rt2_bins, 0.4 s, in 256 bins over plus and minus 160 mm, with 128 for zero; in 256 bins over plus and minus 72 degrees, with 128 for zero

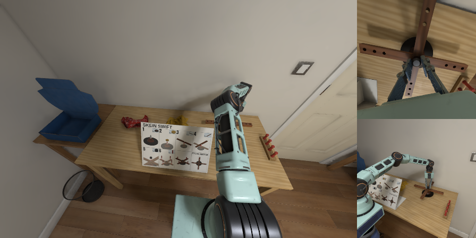R 672 -181 102, -1 0 -100, 47 -88 -1, 29. Base. Camera -1 144 780, 68 8 -72, 11 -99 0

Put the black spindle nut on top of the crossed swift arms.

0 128 128 128 127 128 58 254 128 128 128
